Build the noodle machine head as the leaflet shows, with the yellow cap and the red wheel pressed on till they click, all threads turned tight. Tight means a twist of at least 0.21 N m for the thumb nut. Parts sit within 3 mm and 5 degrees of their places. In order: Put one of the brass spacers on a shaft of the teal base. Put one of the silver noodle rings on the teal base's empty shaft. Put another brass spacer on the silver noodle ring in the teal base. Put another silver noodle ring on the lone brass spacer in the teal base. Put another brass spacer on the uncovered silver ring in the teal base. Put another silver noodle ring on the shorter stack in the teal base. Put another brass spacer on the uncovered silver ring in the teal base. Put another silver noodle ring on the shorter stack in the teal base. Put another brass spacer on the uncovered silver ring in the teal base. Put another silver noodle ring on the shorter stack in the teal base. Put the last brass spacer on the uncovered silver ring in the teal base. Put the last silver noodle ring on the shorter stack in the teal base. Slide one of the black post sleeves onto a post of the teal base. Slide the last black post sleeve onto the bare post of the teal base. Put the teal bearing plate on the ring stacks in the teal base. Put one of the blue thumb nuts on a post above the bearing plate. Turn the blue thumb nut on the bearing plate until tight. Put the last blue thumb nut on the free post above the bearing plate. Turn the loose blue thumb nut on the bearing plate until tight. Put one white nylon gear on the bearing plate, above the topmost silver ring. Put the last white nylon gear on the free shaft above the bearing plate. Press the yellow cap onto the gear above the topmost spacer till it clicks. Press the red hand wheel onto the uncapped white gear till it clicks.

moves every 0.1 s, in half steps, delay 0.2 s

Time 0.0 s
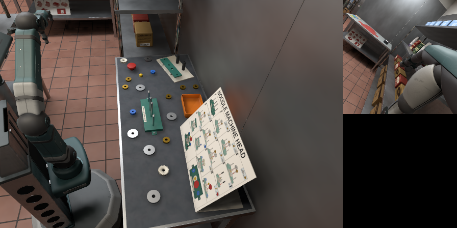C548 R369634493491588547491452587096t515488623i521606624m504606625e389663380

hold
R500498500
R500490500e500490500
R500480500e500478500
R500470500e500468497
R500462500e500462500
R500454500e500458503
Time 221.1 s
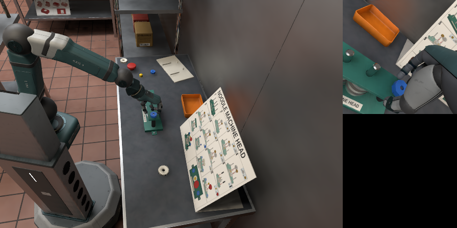C548 R492695429500600500600500505025t515519624i515575625m506543574e384605421

Rt500499500i499500500m500500501
Rt500503500i500496500m501500500
Rt500499500i500499500m500500501
hold
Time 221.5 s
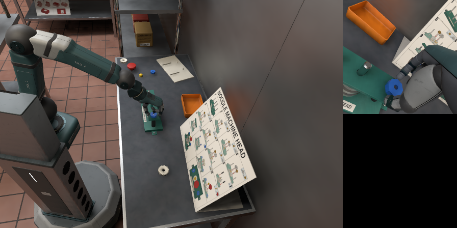C548 R494695427499600500600501503021t516522624i515573625m506543574e385605421

hold
Ri500501500
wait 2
Rt500504500i500496500
hold
Rt500504500i500496500
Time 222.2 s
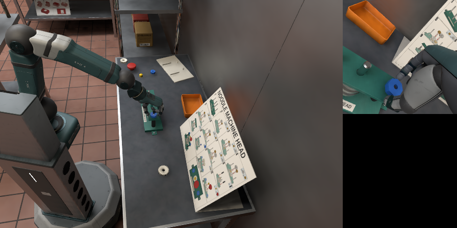C548 R494695427500600500600500503022t515521624i515572625m506543575e385605420

Rt500504500i500496500
Ri500495500
Rt500501500i500498500
Rt500505499i501495499m500500498
Rt500509498i501491497m500500497
Ri501490497m500500497
Rt500511497i501489497m500500497
Rm500500497
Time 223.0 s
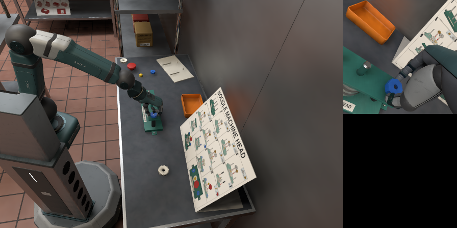C548 R494695427500600500600500503014t516526624i516567625m506544572e385605420

Rm500500497
Rt500510498m500500497
hold
Rm500500497
hold
Rm500500497
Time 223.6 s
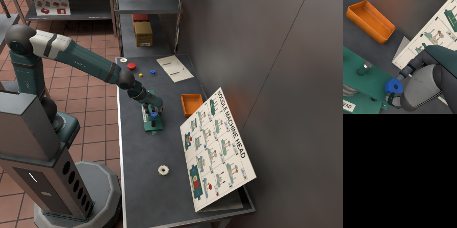C548 R494695427500600500600500503014t516526624i515567625m506544567e385605421

hold
hold
Rm500501499
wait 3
Rt501505499i501495499m500500501
Rt500496500i500504500m500500502
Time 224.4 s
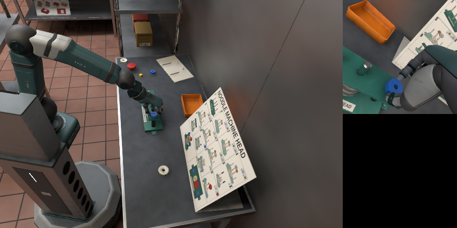C548 R494695427500600500600500503014t516526624i515567625m507545563e385605421

Rt498495500i502505500m500500503
Rt492497500i507503500m500500503
Rt486502500i513498500
Rt484507500i515493500m500500502
Rt489509500i510492500
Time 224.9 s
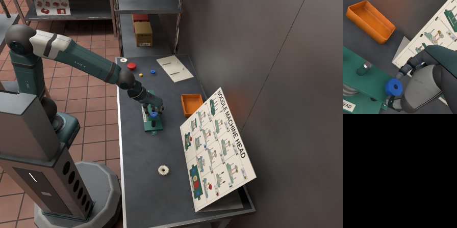C548 R494695427500600500600500503020t511522624i520571625m506545566e385605420

Rt498510500i502491499m500500502
Rt506512499i495489498
Rt509512499i493488497
Rt510507500i494491498
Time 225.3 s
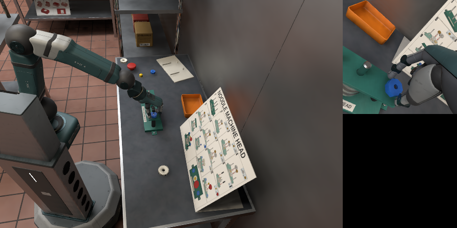C548 R494695427500600500600500503006t499532624i532561625m506544569e385605420

Rt510506499
Rt511506499i494492497m500500501
Rt512507498i493492496
Rt513507498i492493496
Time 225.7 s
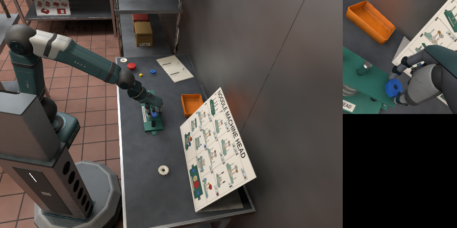C548 R494695427500600500600500503005t501532624i529561626m506545569e385605420

Rt514508497i492492496
Rt515509498i493491497
Rt514511497i494490497
Rt513512497
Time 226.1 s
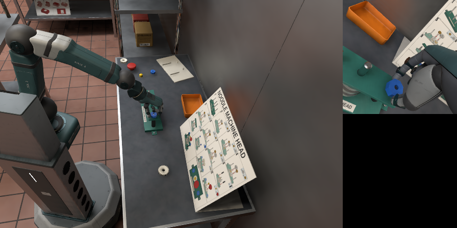C548 R494695427500600500600500503012t506528624i521565625m506544570e385605421

Rt508499500i497502500
Rt507496500i499505500
Rt504496500i499505500
Rt497497500i504503500
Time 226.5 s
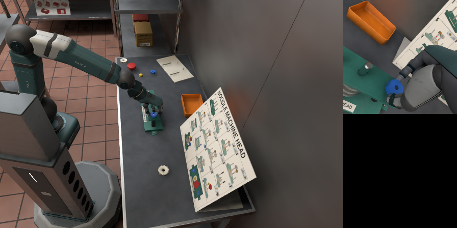C548 R494695427500600500600500503015t514526624i515567625m507545570e385605421

Rt488500500i511499500
Rt482505500i516494500
Rt484508500i514492500
Rt493510499i506492499
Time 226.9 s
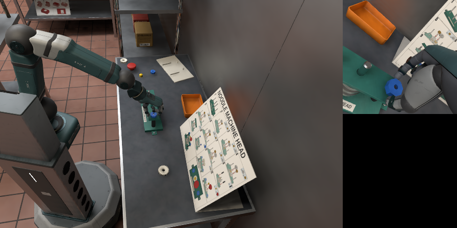C548 R494695427500600500600500503020t509523624i523570625m506545570e385605420

Rt503511499i498490498
Rt509512499i493488497
Rt510507500
Rt510506500i495492498
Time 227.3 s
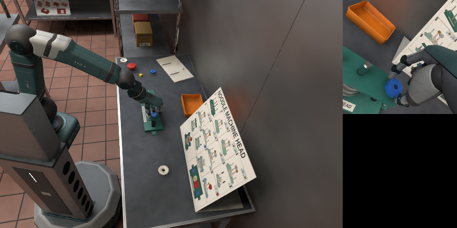C548 R494695427500600500600500503004t500533624i531560625m506545570e385605420

Rt510506499i494493497
Rt511506499i493493497
Rt513506499i492493497
Rt515506498i492493497
Rt517507498i493492497
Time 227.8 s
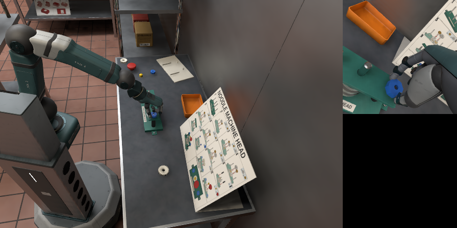C548 R494695427500600500600500503006t500532624i526561625m506545570e385605421

Rt517509498i494491497
Rt517510498
Rt514498501i495503500
Rt513496501i496505500
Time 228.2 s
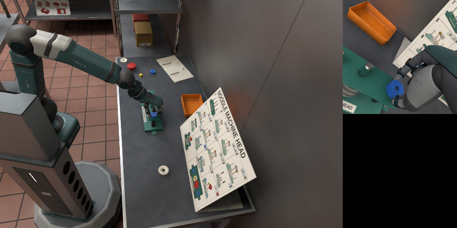C548 R494695428500600500600500503011t504528623i519564625m506545570e385605421

Rt511496500i497506500
Rt502497500i501503500
Rt491499500i508501500
Rt484504500i514496500
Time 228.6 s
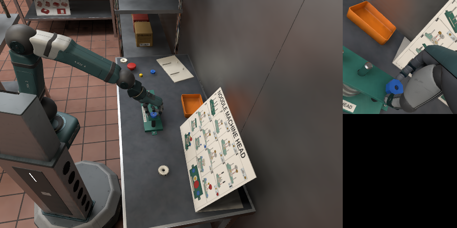C548 R494695427500600500600500503019t517523624i515570625m507545570e385605421

Rt483508500i516493500
Rt490509500i510492500
Rt499510500i501491499
Rt507512499i495488497
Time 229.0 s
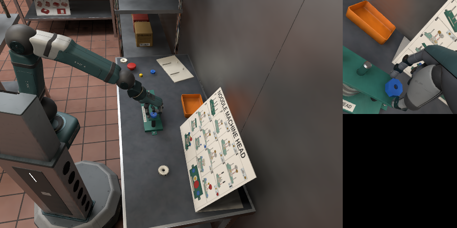C548 R494695427500600500600500503013t499527625i531566626m506545570e385605420

Rt509512499i493488497
Rt510507499i494491497
Rt510507499i493491497
Rt511507499i493492497
Rt512507498i492492496
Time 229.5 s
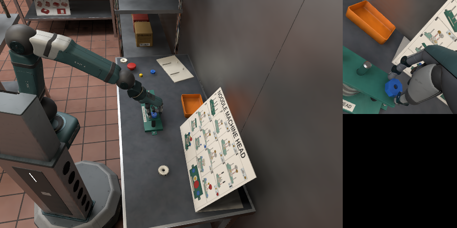C548 R494695427500600500600500503005t500532625i531561626m506545570e385605420

Rt514508498i492492496
Rt515508498i492492497
Rt516509498i493491497
R499498496t516510498
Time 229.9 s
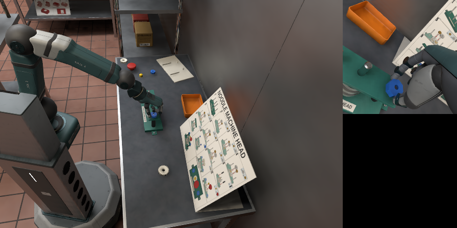C548 R494695427500600500600500503008t502530624i524563625m506545570e385605421

Rt516511497i497490497
Rt513508499i498493498
Rt513500500i498501499
Rt512495501i497506500
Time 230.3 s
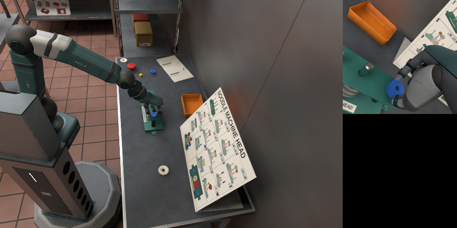C548 R494695428500600500600500503012t505528623i518565625m506545570e385605421

Rt510495500
hold
Rt500498500i500501500
Rt499500500
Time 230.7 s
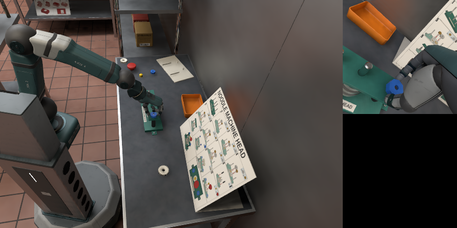C548 R494695427500600500600500503019t517523624i515570625m507545570e385605421

Rt500501500
Rt499500500m500500502
Rt498500500i500501500m500499504
hold
R500488500
R500462500
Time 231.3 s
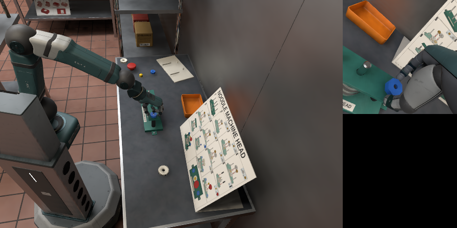C548 R494695427500600500600500503021t516522624i515571625m507544572e385605420

R500442506t500495500i500504500
R499442520500496500500
R498454541500490500500
R496476572500482500500
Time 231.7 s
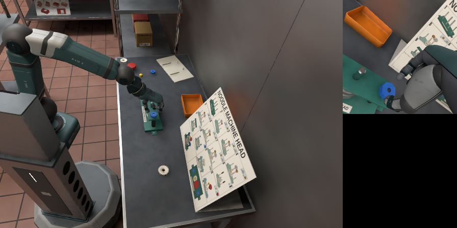C548 R494688427500600500600500503022t515521624i515573625m507543574e382605420

R496492596500478500500
R495502610500476500500
R494506616502474499500
R493512617502476499500
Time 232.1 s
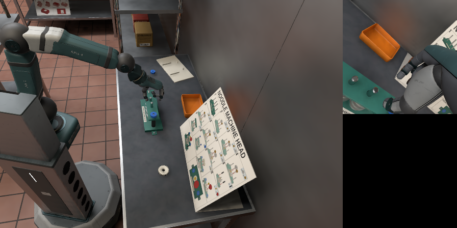C548 R493681441500600500599500515028t515517624i515576625m507544574e381604421

R491518618501476502500
R491522618501476502500
R493526617502478499500
R493528617502478499500
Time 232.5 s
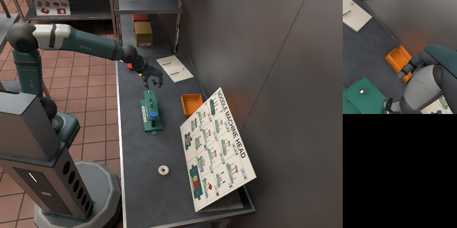C548 R492684465500600499594500533028t515517624i515576625m507544574e386605425

R490530617500478500500
R490532617502480499500
R490530614503482500500
R490530614503482500500
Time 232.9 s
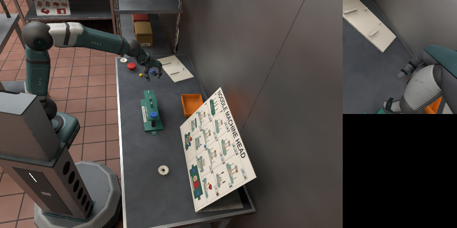C548 R490689489500600499587501549028t515517624i515576625m507544574e394608432

R491532616502482499500
R492532613502482499500
R491532608500484500500
R491536600502486499500
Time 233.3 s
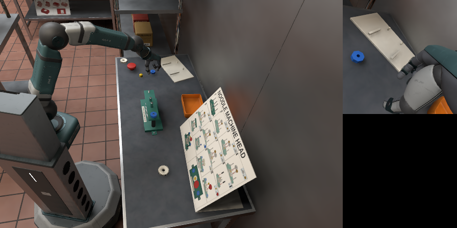C548 R489696513500600500580500560028t515517624i515576625m507544574e402613443

R494542582502490499500
R495550552502494499500
R495546525
R496526511
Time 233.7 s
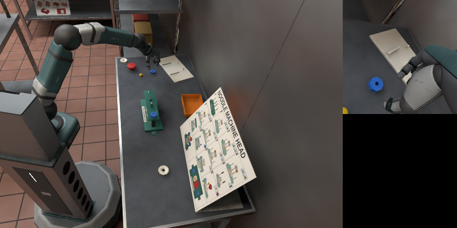C548 R488704533500600499573501569028t515517624i515576625m507544574e409620454

R497508503500500500500
R500500500
hold
R500504500
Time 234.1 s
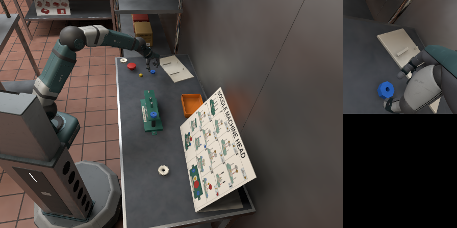C548 R487710537500600500572500570028t515517624i515576625m507544574e411623457

R498518501
R497528503
R498532501
R500526500
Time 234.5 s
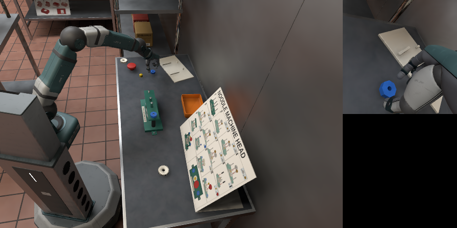C548 R487712537500600500572500570028t515517624i515576625m507544574e411623458

R500514500
hold
hold
Rt500510500i500491500
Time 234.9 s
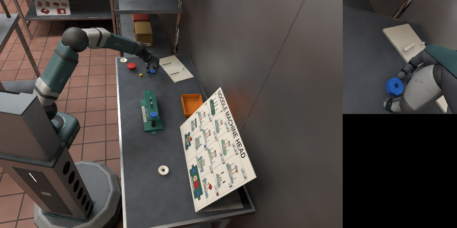C548 R487717537500600500572500570028t515517624i515576625m507544574e412625459

Rt500512500i500488500
Rt500511500i500488500
Rt500505500i500494500
Rt500500499i501497499
R500500500t501505499i502493498m500500498
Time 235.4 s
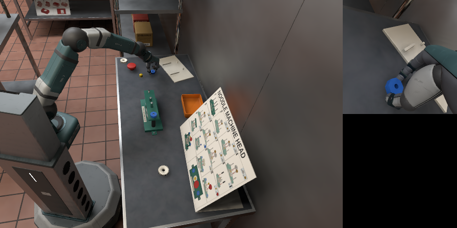C548 R487717537500600500572500570015t515526625i515567626m507544574e412625459

Rt501509498i502489497m500500497
Rt501510498i501491498m500500497
Rt501511497i501489497m500500497
Rm500500497
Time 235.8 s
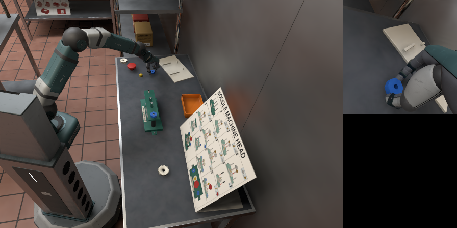C548 R487717537500600500572500570014t515525624i516566625m507544572e412625459

Rm500500497
Rm500500497
hold
R500488500m500500497
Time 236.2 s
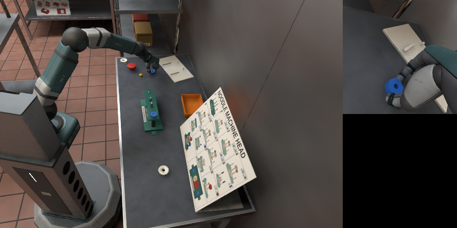C548 R487717537500600500572500570014t515526624i515566625m507544568e412625459

R500462500
R499440490m500500497
R499432472500504500500
R498436449500506500500
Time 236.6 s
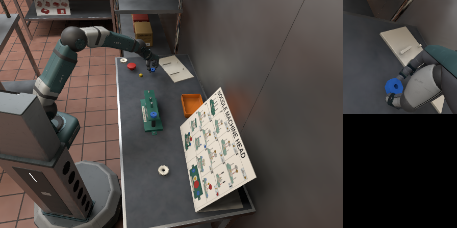C548 R487711537500600500572500570014t515526624i515566625m507544565e411624458

R499450422500510500500m500501499
R499462403500514500500
R498466396500516500500
R499468392498516501500
